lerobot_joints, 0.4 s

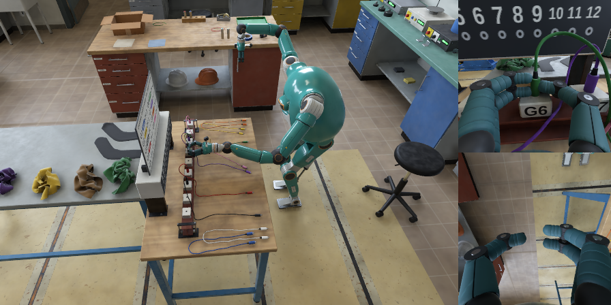R joints 92 115 -59 102 111 -97 -74, 390 -490 260, 1 0 -100, 1 100 0, 24, tips 0 -21 129, 12 20 130, -12 20 130. L joints 52 35 -13 77 -23 -17 144, 776 292 128, 100 -5 1, -4 -99 -9, 7, tips 0 13 128, 12 -11 130, -12 -11 129. Torso joints 416. Base. Camera 601 1529 1300, -4 -71 -70, -100 7 -1
{"right_j1.pos": 92.4, "right_j2.pos": 114.5, "right_j3.pos": -58.8, "right_j4.pos": 102.5, "right_j5.pos": 110.7, "right_j6.pos": -97.2, "right_j7.pos": -74.1, "right_grip.pos": 19, "right_thumb_x.pos": 0.0, "right_thumb_y.pos": -21.0, "right_thumb_z.pos": 129.1, "right_index_x.pos": 11.5, "right_index_y.pos": 19.9, "right_index_z.pos": 130.4, "right_middle_x.pos": -11.5, "right_middle_y.pos": 19.9, "right_middle_z.pos": 130.4, "left_j1.pos": 51.5, "left_j2.pos": 34.5, "left_j3.pos": -12.8, "left_j4.pos": 76.9, "left_j5.pos": -22.7, "left_j6.pos": -17.4, "left_j7.pos": 143.9, "left_grip.pos": 6, "left_thumb_x.pos": 0.0, "left_thumb_y.pos": 13.1, "left_thumb_z.pos": 128.4, "left_index_x.pos": 11.5, "left_index_y.pos": -11.1, "left_index_z.pos": 129.8, "left_middle_x.pos": -11.5, "left_middle_y.pos": -10.7, "left_middle_z.pos": 129.4, "t1.pos": 416.1, "forward.pos": 0.0, "left.pos": 0.0, "turn_left.pos": 0.0}

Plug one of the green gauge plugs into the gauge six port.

{"right_j1.pos": 92.6, "right_j2.pos": 114.1, "right_j3.pos": -58.5, "right_j4.pos": 102.1, "right_j5.pos": 110.6, "right_j6.pos": -97.7, "right_j7.pos": -73.9, "right_grip.pos": 19, "right_thumb_x.pos": 0.0, "right_thumb_y.pos": -20.9, "right_thumb_z.pos": 129.1, "right_index_x.pos": 11.5, "right_index_y.pos": 19.9, "right_index_z.pos": 130.4, "right_middle_x.pos": -11.5, "right_middle_y.pos": 19.9, "right_middle_z.pos": 130.4, "left_j1.pos": 51.6, "left_j2.pos": 34.3, "left_j3.pos": -12.9, "left_j4.pos": 76.1, "left_j5.pos": -22.6, "left_j6.pos": -17.7, "left_j7.pos": 143.6, "left_grip.pos": 0, "left_thumb_x.pos": 0.0, "left_thumb_y.pos": 0.0, "left_thumb_z.pos": 119.8, "left_index_x.pos": 11.5, "left_index_y.pos": 1.0, "left_index_z.pos": 122.8, "left_middle_x.pos": -11.5, "left_middle_y.pos": 0.9, "left_middle_z.pos": 122.9, "t1.pos": 415.1, "forward.pos": 0.0, "left.pos": 0.0, "turn_left.pos": 0.0}
